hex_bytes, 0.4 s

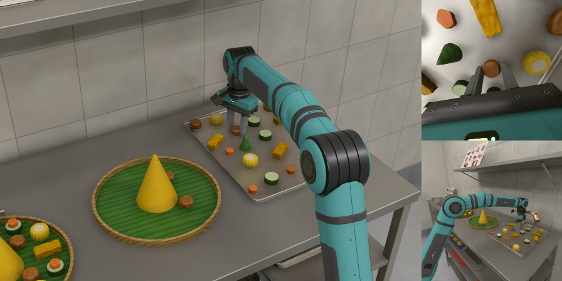R 94 1002 1453, 0 100 0, -78 0 62, 35. Base. Camera 1023, 1 58 81, 100 -2 0

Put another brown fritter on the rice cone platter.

8067FD7F9808804800B54800800800
